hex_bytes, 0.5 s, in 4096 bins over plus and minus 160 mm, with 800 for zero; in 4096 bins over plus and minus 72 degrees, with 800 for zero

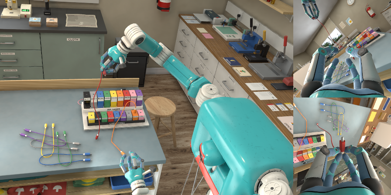R -107 652 1143, -55 83 2, -74 -50 45, 9, tips 0 -14 123, 15 0 123, 0 9 121, -8 0 121. L 43 942 911, -31 -25 92, 95 -1 32, 30, tips 0 22 124, 22 0 123, 0 -22 123, -22 0 123. Base. Camera 1123, 7 56 82, 99 -12 0

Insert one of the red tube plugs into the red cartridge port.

6C232CB228F77407EEFFF8008008008008008008008008008008008008018079E5800800800C3C800800800800800800800800800800800800800800800
